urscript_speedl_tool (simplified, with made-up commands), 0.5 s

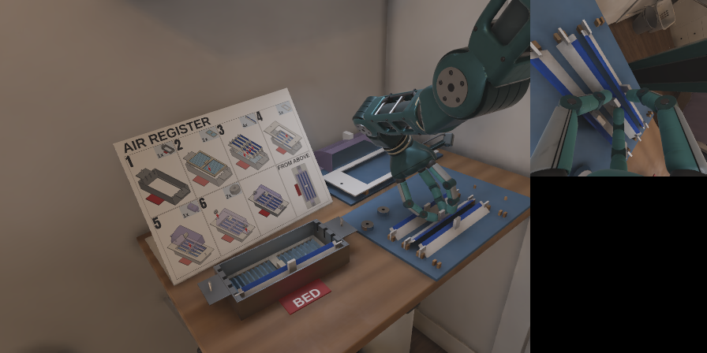R 310 480 632, 39 73 -56, -51 -34 -79, 26, tips 0 -21 152, 19 11 152, -18 10 153. Base. Camera 525, -6 49 87, 99 12 0

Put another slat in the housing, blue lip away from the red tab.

speedl(in_tool([0.000, 0.000, 0.000, 0.00, 0.00, 0.00]), a=5)
rq_move(230)
set_thumb([0.000, 0.002, -0.001])
set_index([-0.009, -0.005, 0.000])
set_middle([0.000, 0.000, -0.001])
set_base([0.000, 0.000, 0.000])
